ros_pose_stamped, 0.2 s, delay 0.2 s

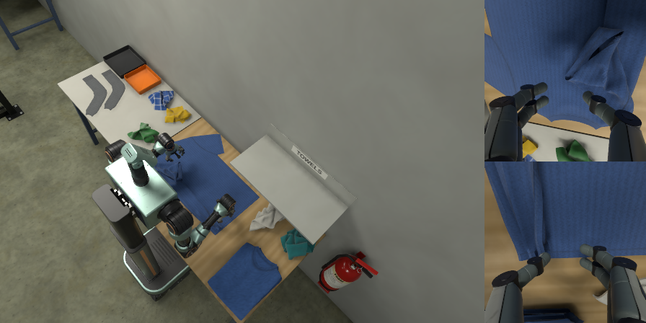R 367 -253 62, 0 0 -100, 100 0 0, 44, tips 0 -31 146, 12 30 147, -12 30 146. L 394 240 117, 23 -1 -97, -97 5 -23, 52, tips 0 36 146, 12 -35 147, -12 -33 147. Base. Camera -187 -703 1944, 41 30 -86, 72 -69 10
right_pose: {position: {x: 0.3665, y: -0.2526, z: 0.0617}, orientation: {x: 0.705, y: 0.709, z: -0.002, w: 0.000}}
right_gripper: {position: 0.0440}
right_thumb: {thumb_x: 0.0000, thumb_y: -0.0312, thumb_z: 0.1456}
right_index: {index_x: 0.0115, index_y: 0.0300, index_z: 0.1468}
right_middle: {middle_x: -0.0115, middle_y: 0.0298, middle_z: 0.1464}
left_pose: {position: {x: 0.3938, y: 0.2396, z: 0.1169}, orientation: {x: -0.683, y: 0.721, z: -0.080, w: 0.081}}
left_gripper: {position: 0.0525}
left_thumb: {thumb_x: 0.0000, thumb_y: 0.0356, thumb_z: 0.1458}
left_index: {index_x: 0.0115, index_y: -0.0348, index_z: 0.1465}
left_middle: {middle_x: -0.0115, middle_y: -0.0333, middle_z: 0.1471}
base: {forward: 0.0000, left: 0.0000, turn_left: 0.000}

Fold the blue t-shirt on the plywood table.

right_pose: {position: {x: 0.3420, y: -0.2462, z: 0.0619}, orientation: {x: 0.705, y: 0.709, z: -0.002, w: 0.001}}
right_gripper: {position: 0.0310}
right_thumb: {thumb_x: 0.0000, thumb_y: -0.0258, thumb_z: 0.1455}
right_index: {index_x: 0.0115, index_y: 0.0246, index_z: 0.1468}
right_middle: {middle_x: -0.0115, middle_y: 0.0247, middle_z: 0.1464}
left_pose: {position: {x: 0.3878, y: 0.2327, z: 0.1076}, orientation: {x: -0.597, y: 0.798, z: -0.055, w: 0.060}}
left_gripper: {position: 0.0435}
left_thumb: {thumb_x: 0.0000, thumb_y: 0.0322, thumb_z: 0.1448}
left_index: {index_x: 0.0115, index_y: -0.0315, index_z: 0.1465}
left_middle: {middle_x: -0.0115, middle_y: -0.0289, middle_z: 0.1461}
base: {forward: 0.0001, left: 0.0000, turn_left: 0.000}
